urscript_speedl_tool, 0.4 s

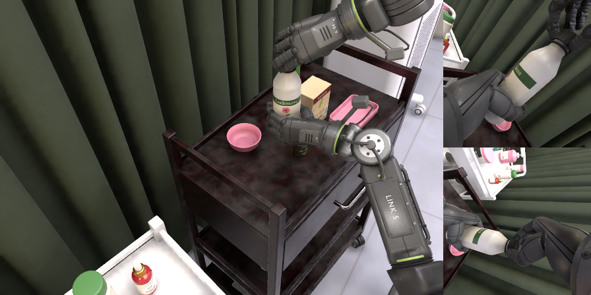R 91 413 584, -38 71 59, -85 -1 -53, 22, tips 18 25 103, 18 59 106, 7 60 107, -11 49 102, -23 51 92. L 81 538 610, -32 9 94, 95 2 32, 18, tips 14 -24 102, 17 -61 106, 4 -48 104, -10 -58 102, -23 -65 91. Camera 1440, -6 73 68, 100 8 0

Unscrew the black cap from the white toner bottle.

speedl(in_tool([-0.001, -0.003, -0.001, -0.39, 0.02, -0.35]), a=5) # right
rq_move(255) # right
set_thumb([0.000, 0.000, 0.000]) # right
set_index([0.000, 0.000, 0.000]) # right
set_middle([0.000, 0.000, 0.000]) # right
set_ring([0.000, 0.000, 0.000]) # right
set_little([0.000, 0.000, 0.000]) # right
speedl(in_tool([0.000, 0.001, 0.000, 0.00, 0.00, 0.00]), a=5) # left
rq_move(248) # left
set_thumb([-0.003, 0.002, 0.002]) # left
set_index([0.000, 0.000, 0.000]) # left
set_middle([0.000, 0.000, 0.000]) # left
set_ring([0.000, 0.000, 0.000]) # left
set_little([0.004, 0.002, 0.000]) # left
